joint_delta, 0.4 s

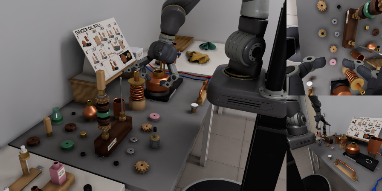R joints -46 -8 -16 144 -15 36 22, 371 162 1050, 20 9 -97, 98 3 21, 38, tips 0 -32 158, 30 124 158, 0 29 160, -30 122 159. Torso joints 802. Base. Camera 17 1076 1477, 36 -82 -44, -91 -41 0

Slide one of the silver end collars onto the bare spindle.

R450564537485517486408501t500501500i500500499m500501500r500503497 B500500500
